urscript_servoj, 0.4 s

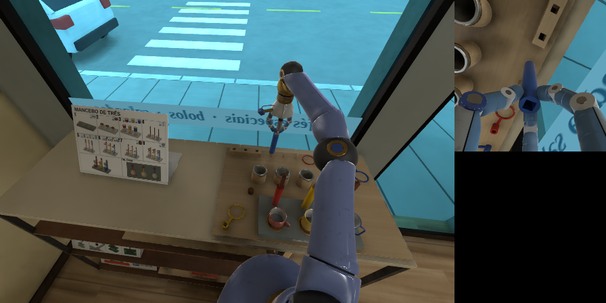R joints -163 -68 -102 40 -67 99 28, 681 29 173, 2 0 -100, 99 -11 2, 19, tips 0 -18 146, 14 8 145, -16 9 146. Torso joints 573. Base. Camera 20 161 699, 69 9 -72, 12 -99 0
servoj([-2.8379, -1.1795, -1.7771, 0.6971, -1.1706, 1.7216, 0.4936])
rq_move(221)
set_thumb([0.000, -0.018, 0.146])
set_index([0.014, 0.008, 0.145])
set_middle([-0.016, 0.009, 0.146])
set_torso([0.573])
set_base([0.000, 0.000, 0.0000])

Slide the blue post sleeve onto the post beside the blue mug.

servoj([-2.7612, -1.1076, -1.6491, 0.7613, -1.1973, 1.8299, 0.5213])
rq_move(247)
set_thumb([0.000, -0.007, 0.141])
set_index([0.000, 0.000, 0.137])
set_middle([-0.002, 0.000, 0.138])
set_torso([0.572])
set_base([0.000, 0.000, -0.0002])
